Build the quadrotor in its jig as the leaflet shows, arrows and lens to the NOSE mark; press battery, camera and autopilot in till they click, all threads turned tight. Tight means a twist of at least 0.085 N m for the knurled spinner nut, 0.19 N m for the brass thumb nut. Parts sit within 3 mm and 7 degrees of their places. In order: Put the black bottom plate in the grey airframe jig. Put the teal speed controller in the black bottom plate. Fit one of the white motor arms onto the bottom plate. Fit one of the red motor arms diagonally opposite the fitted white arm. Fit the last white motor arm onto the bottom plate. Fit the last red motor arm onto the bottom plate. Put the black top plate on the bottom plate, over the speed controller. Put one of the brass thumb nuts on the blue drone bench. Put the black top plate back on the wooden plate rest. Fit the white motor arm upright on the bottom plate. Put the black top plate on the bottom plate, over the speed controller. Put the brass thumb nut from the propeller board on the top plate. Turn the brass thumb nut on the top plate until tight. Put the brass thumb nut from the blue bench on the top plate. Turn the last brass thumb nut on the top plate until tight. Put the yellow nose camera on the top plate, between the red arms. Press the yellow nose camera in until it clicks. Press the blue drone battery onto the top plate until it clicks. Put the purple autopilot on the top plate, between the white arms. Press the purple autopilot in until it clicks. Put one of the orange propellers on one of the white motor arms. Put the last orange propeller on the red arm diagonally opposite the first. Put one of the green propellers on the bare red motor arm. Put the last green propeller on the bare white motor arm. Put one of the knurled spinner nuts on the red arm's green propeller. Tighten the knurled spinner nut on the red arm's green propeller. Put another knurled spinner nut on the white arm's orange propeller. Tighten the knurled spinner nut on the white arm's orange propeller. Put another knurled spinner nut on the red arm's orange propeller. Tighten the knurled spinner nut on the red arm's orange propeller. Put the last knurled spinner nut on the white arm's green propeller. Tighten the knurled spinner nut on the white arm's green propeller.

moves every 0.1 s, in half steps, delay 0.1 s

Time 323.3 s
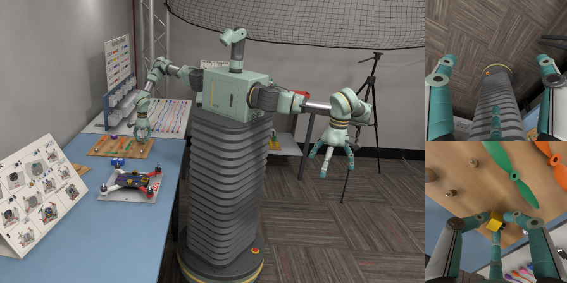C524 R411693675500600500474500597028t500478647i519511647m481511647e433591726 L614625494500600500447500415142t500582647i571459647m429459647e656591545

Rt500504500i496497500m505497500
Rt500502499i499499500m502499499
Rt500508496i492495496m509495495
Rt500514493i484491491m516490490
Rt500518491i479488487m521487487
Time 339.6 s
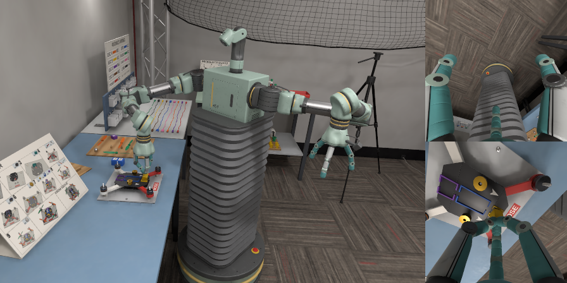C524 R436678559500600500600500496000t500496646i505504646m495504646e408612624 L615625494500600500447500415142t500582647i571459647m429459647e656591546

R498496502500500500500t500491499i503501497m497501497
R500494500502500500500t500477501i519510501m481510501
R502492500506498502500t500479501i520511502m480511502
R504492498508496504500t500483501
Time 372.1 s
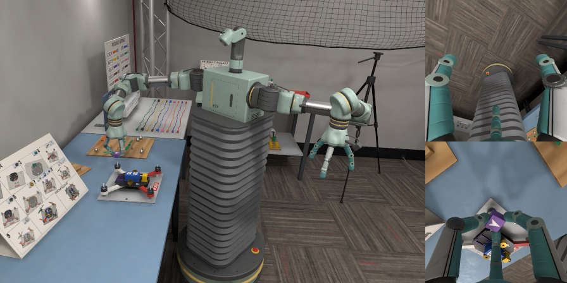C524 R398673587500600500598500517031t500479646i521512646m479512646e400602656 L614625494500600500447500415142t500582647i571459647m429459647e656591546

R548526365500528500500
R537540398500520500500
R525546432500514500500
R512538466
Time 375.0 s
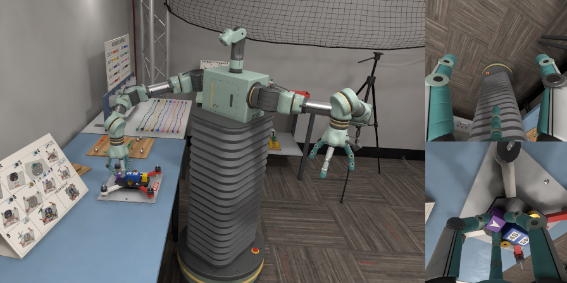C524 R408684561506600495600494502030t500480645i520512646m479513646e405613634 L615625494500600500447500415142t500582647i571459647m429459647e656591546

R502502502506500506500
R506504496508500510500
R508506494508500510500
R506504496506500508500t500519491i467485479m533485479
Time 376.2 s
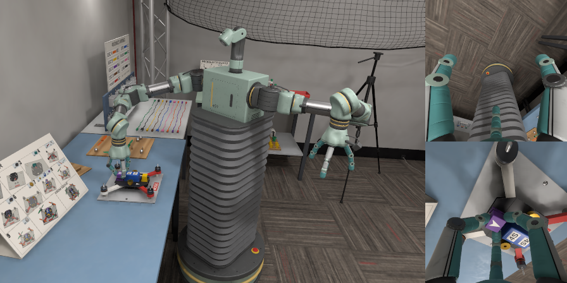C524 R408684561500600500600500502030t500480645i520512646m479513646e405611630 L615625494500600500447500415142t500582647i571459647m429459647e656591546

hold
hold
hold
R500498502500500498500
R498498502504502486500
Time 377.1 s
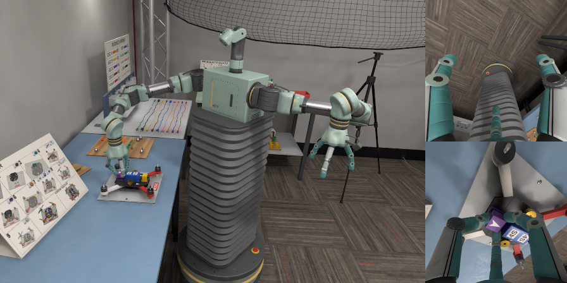C524 R408683561510599503600490500030t500480645i520512646m479513646e406611629 L615625494500600500447500415142t500582647i571459647m429459647e656591546

R494504498t500518491i468486480m533486479
R494500496
R494500496
R496500498498500502500
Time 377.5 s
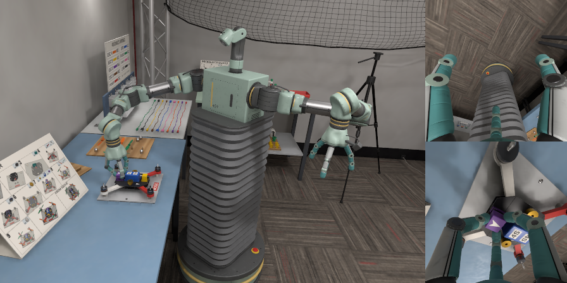C524 R407684560511599504599489500030t500480645i520512646m479513646e406612627 L615625494500600500447500415142t500582647i571459647m429459647e656591546

R500502500496500506500
R504504506492500510500
R508506510490500512500
hold
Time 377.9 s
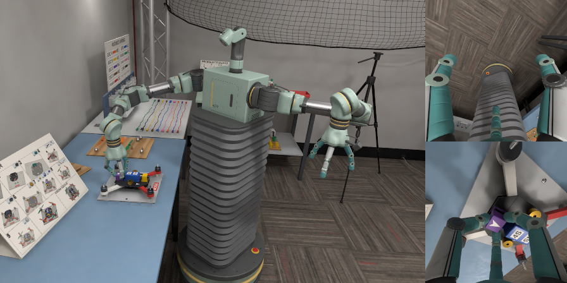C524 R407684560507600500600493501030t500480645i520512646m479513646e406612629 L615625494500600500447500415142t500582647i571459647m429459647e656591546

Rt500517492i467487479
hold
hold
R502494506
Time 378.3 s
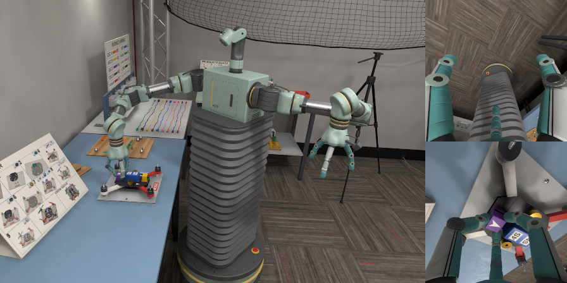C524 R408685560505600498600495501030t500480645i520512646m479513646e406613630 L615625494500600500447500415142t500582647i571459647m429459647e656591546

R502488506
R502484506
R500484504
R500488502
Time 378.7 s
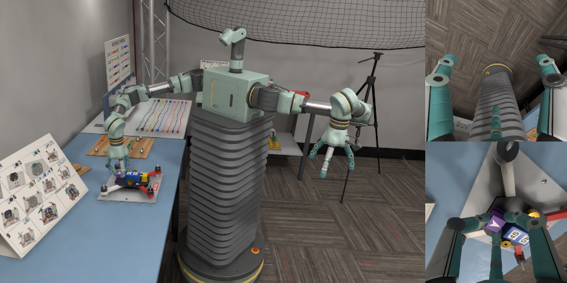C524 R408683560505600499600495501030t500480645i520512646m479513646e405612631 L615625494500600500447500415142t500582647i571459647m429459647e656591546

hold
hold
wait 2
R500500502494500494500
R500502500488500488500
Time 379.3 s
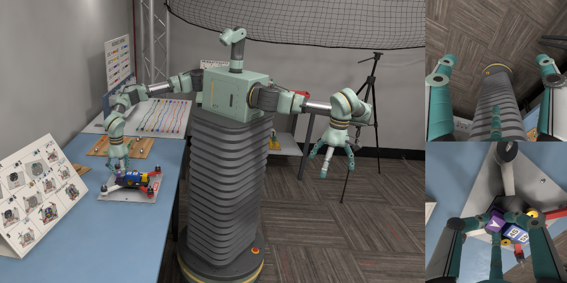C524 R408683560505600499600495501030t500480645i520512646m479513646e405611631 L615625494500600500447500415142t500582647i571459647m429459647e656591546

R500506500488500488500
R500506502
R498506506
R496504508
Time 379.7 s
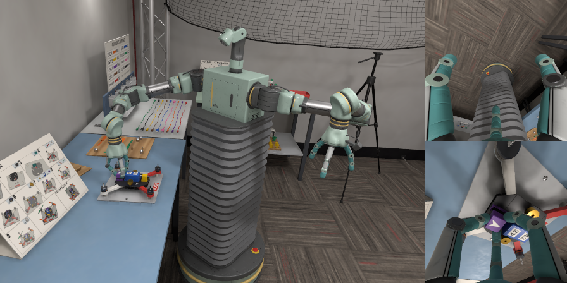C524 R408684560511599494599489501030t500480645i520512646m479513646e405614633 L615625494500600500447500415142t500582647i571459647m429459647e656591546

R494502510
R494500510
R496500508502500502500
R498500504504500506500
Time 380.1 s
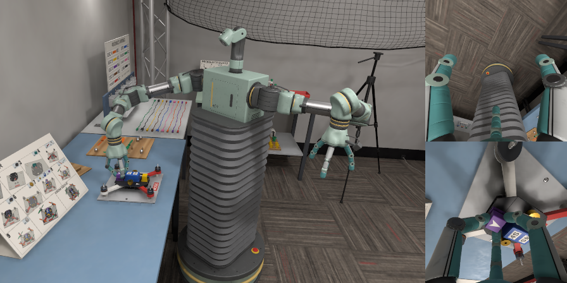C524 R407684561511599493599489501030t500480645i520513646m479513646e405614634 L615625494500600500447500415142t500582647i571459647m429459647e656591546

R502502500508500508500t499516493m534487479
R504504498510500510500
R504504498508500510500
R504502498
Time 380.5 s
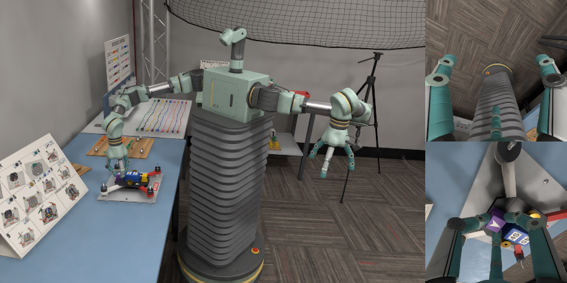C524 R407685561508600496600492501030t500480646i520513646m479513646e405613632 L615625494500600500447500415142t500582647i571459647m429459647e656591546

hold
hold
hold
hold
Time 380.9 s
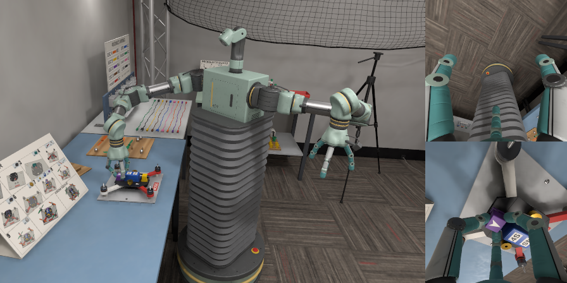C524 R408685560505600498600495501030t500480646i520513646m479513646e406613631 L615625494500600500447500415142t500582647i571459647m429459647e656591546

hold
R502498502
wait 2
R502502500
R502506500
R502510500
R502512502t499516493m535487478
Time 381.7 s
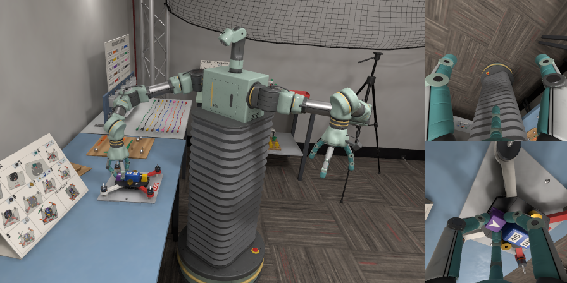C524 R408686560505600498600495501030t500480646i520512646m479513646e406613630 L615625494500600500447500415142t500582647i571459647m429459647e656591546

R502516502
R502522502500500498500
hold
Rt500521488i471482482m530482481
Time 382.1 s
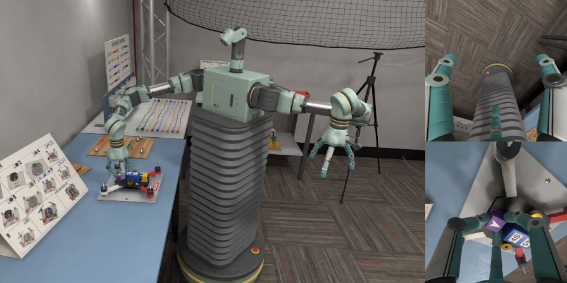C524 R408686560505600498600495500030t500480646i521512645m479513646e406614630 L615625494500600500447500415142t500582647i571459647m429459647e656591546

R502514502
R502506502
R500500502
R500494502
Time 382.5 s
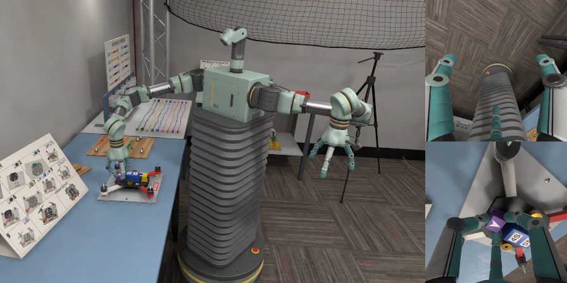C524 R408686560506600499600494500029t500480645i521512645m479512646e406613630 L615625494500600500447500415142t500582647i571459647m429459647e656591545

hold
R502494502
hold
hold
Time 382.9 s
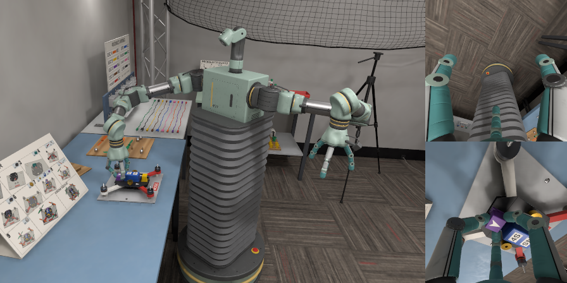C524 R408686560505600499600495501029t500480645i521511646m479512646e406613630 L615625494500600500447500415142t500582647i571459647m429459647e656591546

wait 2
R500500504i470484481
R500506504
R500510504
R500512502
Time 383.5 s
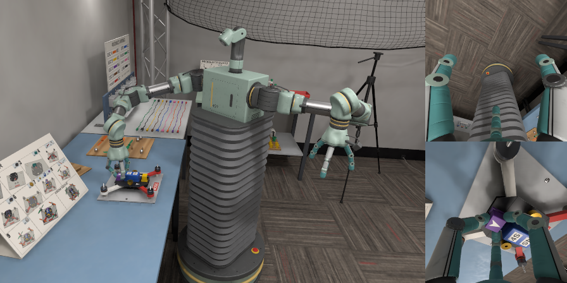C524 R408686560505600499600495501029t500480645i521511646m479512646e406613630 L615625494500600500447500415142t500582647i571459647m429459647e656591546

R500520502
R500528502
R500530504
R500528504
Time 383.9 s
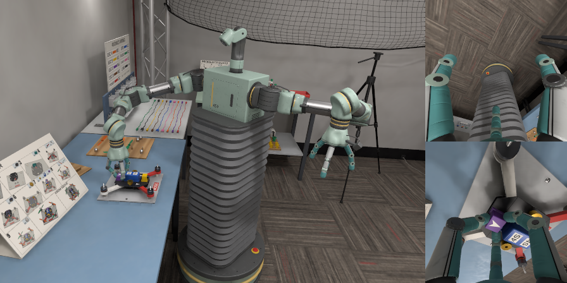C524 R408686560505600498600495501029t500480645i521511645m479512646e406614630 L615625495500600500447500415142t500582647i571459647m429459647e656591546

R500518504
R500506504
R500498504
R500494504
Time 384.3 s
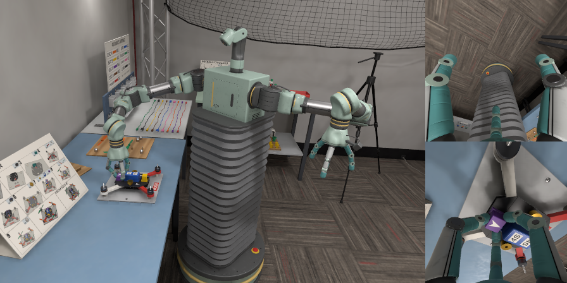C524 R408686560506600498600494501029t500480645i521511645m479512646e406614630 L615625494500600500447500415142t500582647i571459647m429459647e656591545

R502492504
hold
R502494504
hold
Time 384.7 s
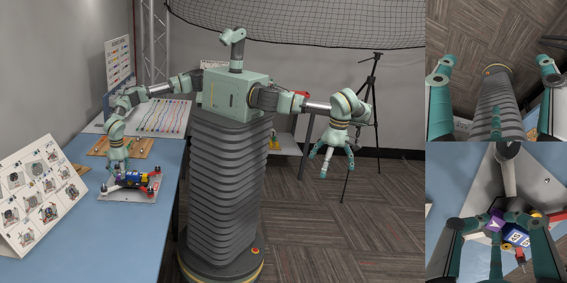C524 R408686560506600499600494501029t500480645i521511645m479512646e406613630 L614625494500600500447500415142t500582647i571459647m429459647e656591546

hold
Rt500516492i477487488m523487487
Rt500506498i492495497m509495497
Rt500499500i501500500m499500500
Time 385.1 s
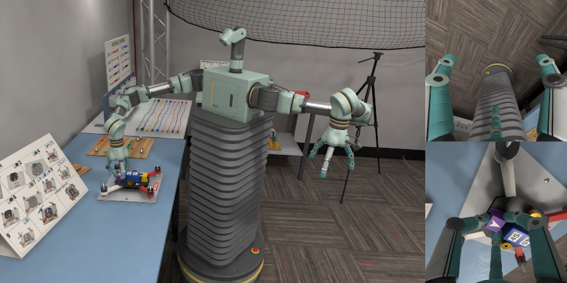C524 R408685560505600499600495501030t500479645i521511646m479512646e406613630 L615625494500600500447500415142t500582647i571459647m429459647e656591546

Rt500498500i501501500m498501500
Rt500498500i502502500m498502500
Rt500498500i502502500m498502500
hold
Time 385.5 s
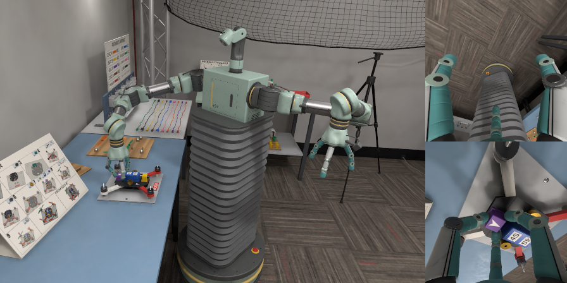C524 R408685560505600499600495501037t500476646i524513646m476514647e406613630 L615625494500600500447500415142t500582647i571459647m429459647e656591546

Rt500497500
Rt500496500
Rt500496501
Ri501501501m499501500
hold
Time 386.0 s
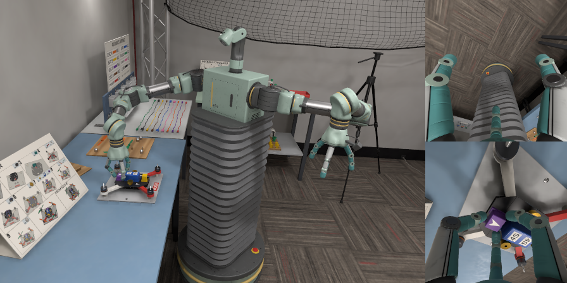C524 R408685560505600499600495501041t500471646i525514646m475514647e406613630 L615625494500600500447500415142t500582647i571459647m429459647e656591546

Rt500499500
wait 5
R498498502
hold
hold
hold
R500486504500500504500
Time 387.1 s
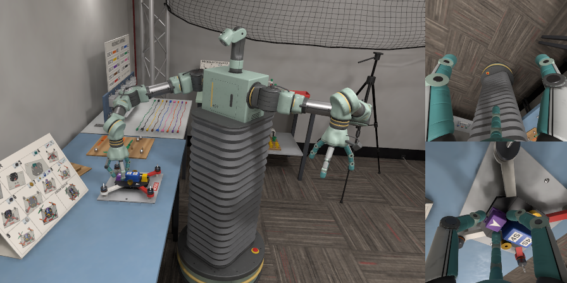C524 R408685560506600499600495501044t500470646i526515647m474515647e406613630 L615625494500600500447500415142t500582647i571459647m429459647e656591546

R500474504500500506500
R500462504502500508500
R500460502502500508500
R500468502
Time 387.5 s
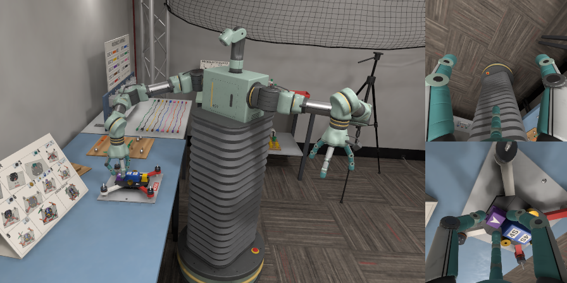C524 R408681560502600499600498501044t500470646i526515647m474515647e405610630 L615625494500600500447500415142t500582647i571459647m429459647e656591546

R500478502502500504500
hold
hold
hold
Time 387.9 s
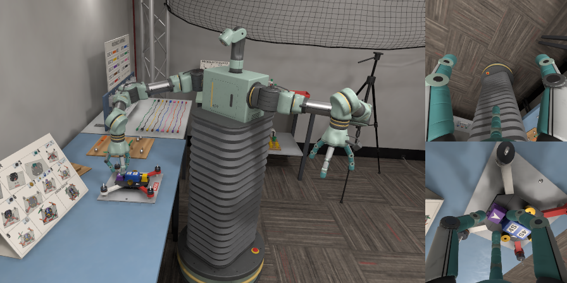C524 R408679560500600500600500501044t500470646i526515647m474515647e405608630 L615625494500600500447500415142t500582647i571459647m429459647e656591546

hold
Rt500505500i495497500m504497500
hold
Ri495497500m504497500
Rt500505500i495497499m505498500
Ri495497500m505498500
